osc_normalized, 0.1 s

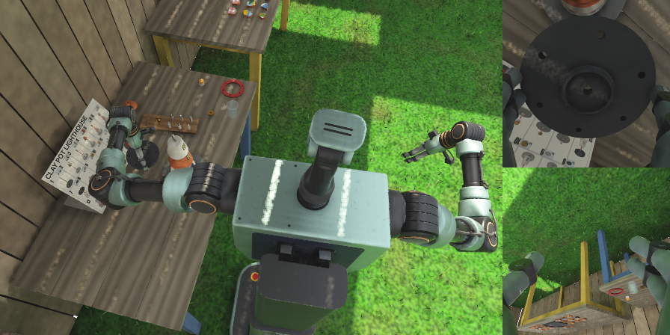R 514 -421 353, 28 28 -92, -70 71 1, 84, tips 0 -51 145, 12 50 147, -12 49 146. L 390 622 276, 0 -1 -100, -88 -47 0, 124, tips 0 73 146, 12 -69 147, -12 -69 147. Base. Camera -274 84 1444, 49 7 -87, 15 -99 0

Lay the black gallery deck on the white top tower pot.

[0.000, 0.000, 0.000, 0.000, 0.000, 0.000, -0.33, 0.000, 0.000, 0.000, 0.000, 0.000, 0.000, 0.000, 0.000, 0.000, 0.069, -0.032, 0.128, 0.015, 0.003, 0.013, -0.74, 0.000, 0.000, 0.000, 0.000, 0.000, 0.000, 0.000, 0.000, 0.000, 0.000, 0.000, 0.000]
